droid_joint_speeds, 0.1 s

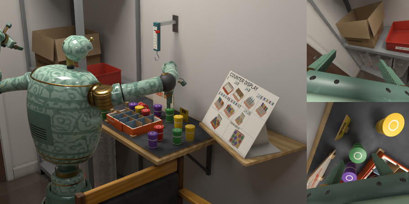R joints 111 41 -104 82 -112 104 -114, 562 -262 124, 0 0 -100, -85 -52 0, 73. L joints 143 119 -52 115 131 -132 20, 185 631 423, 82 41 -41, 16 -83 -53, 110. Torso joints 304. Base. Camera -1296 -1654 1033, 72 59 -36, 63 -78 -1

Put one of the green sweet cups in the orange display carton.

[-0.04, 0.01, 0.00, 0.02, -0.01, -0.04, 0.03, 0.34, 0.00, 0.00, 0.00, 0.00, 0.00, 0.00, 0.00, 0.00, 0.000, 0.000, 0.000, 0.00]
